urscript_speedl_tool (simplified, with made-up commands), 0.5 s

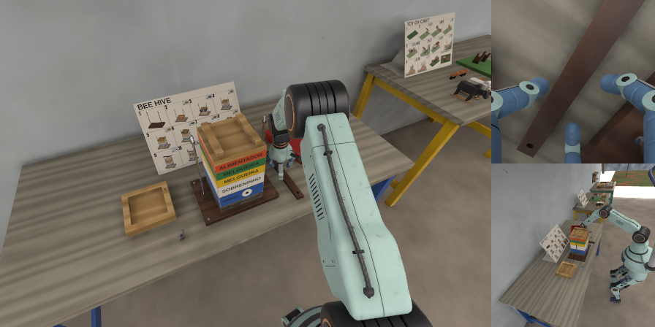R 146 741 653, 12 99 5, -90 13 -42, 61, tips 0 -36 147, 35 19 147, -34 18 147. Base. Camera 1521, 0 74 68, 100 0 0

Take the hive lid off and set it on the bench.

speedl(in_tool([-0.001, -0.024, -0.244, -0.11, 0.00, 0.00]), a=5)
rq_move(153)
set_thumb([0.000, 0.000, 0.000])
set_index([-0.005, -0.001, -0.001])
set_middle([0.003, 0.000, 0.000])
set_base([0.000, 0.000, 0.000])
